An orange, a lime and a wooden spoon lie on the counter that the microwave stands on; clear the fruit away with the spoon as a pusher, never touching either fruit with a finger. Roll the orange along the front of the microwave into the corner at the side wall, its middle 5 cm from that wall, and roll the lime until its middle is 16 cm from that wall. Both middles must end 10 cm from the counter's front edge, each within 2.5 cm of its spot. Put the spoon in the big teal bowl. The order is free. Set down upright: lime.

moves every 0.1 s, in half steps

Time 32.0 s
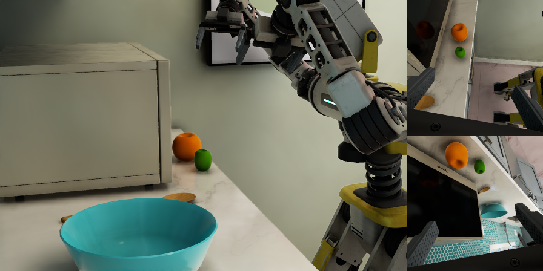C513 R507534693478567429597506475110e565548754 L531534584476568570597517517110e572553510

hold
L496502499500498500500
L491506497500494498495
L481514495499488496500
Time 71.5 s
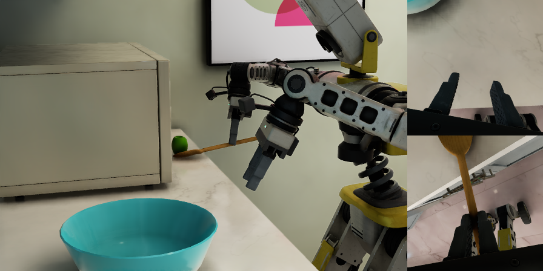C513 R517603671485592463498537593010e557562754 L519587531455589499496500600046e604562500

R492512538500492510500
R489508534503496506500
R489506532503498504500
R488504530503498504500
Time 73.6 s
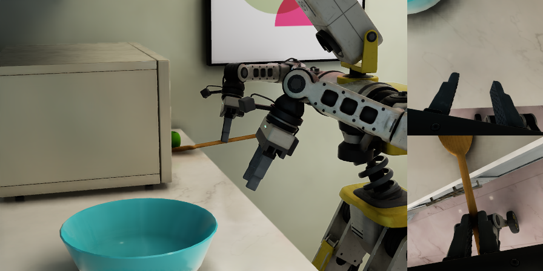C513 R511605687482592464492535593011e573562757 L519587531455589499496500600046e604562500

R493500521
R492500526
R490500528
R488500528
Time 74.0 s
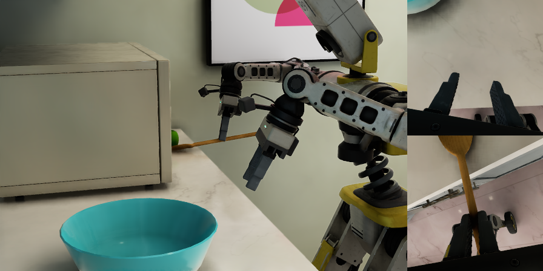C513 R510605692482592464492535593011e576562757 L519587531455589499496500600046e604562500

R488500528
R488500528
R488500528
R488500528
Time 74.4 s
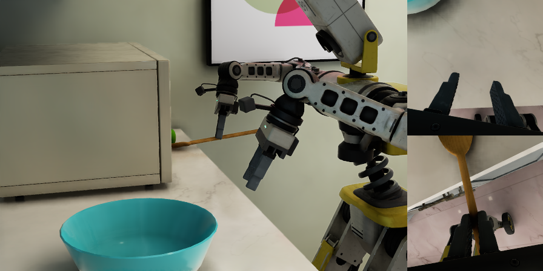C513 R507605698482592464492535593011e578562757 L519587531455589499496500600046e604562500

R488500528
R488500528
R488500528
R488500528
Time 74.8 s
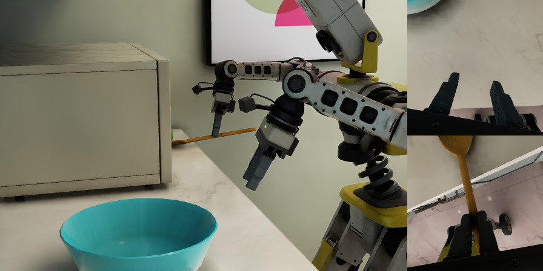C513 R505605704482592464492535593011e579562757 L519587531455589499496500600046e604562500

R488500528
R488500528
R488500526
R489500524
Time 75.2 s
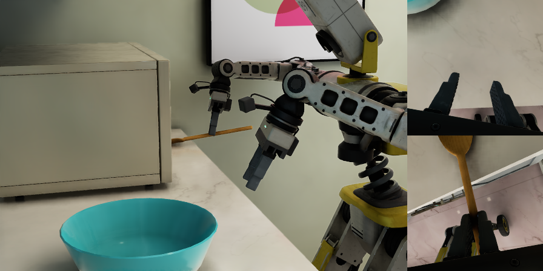C513 R502605711482592464492535593011e579561757 L519587531455589499496500600046e604562500

R491500522
R493500519
R494500515
R496500511
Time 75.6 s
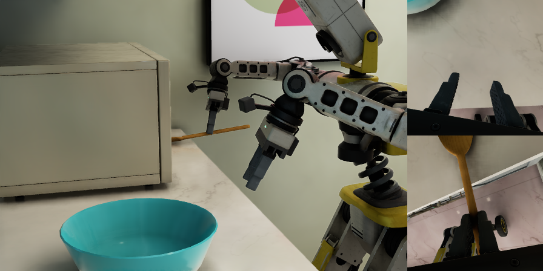C513 R501605714482592464492535593011e579561757 L519587531455589499496500600046e604562500

hold
R501498494
R506498485
R506498485
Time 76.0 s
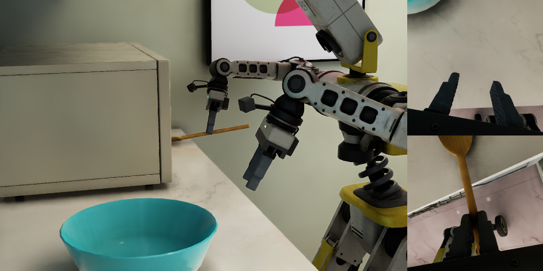C513 R501604714482592464492535593011e579561757 L519587531455589498496500600046e604562500

R505498491
R501498496
hold
hold
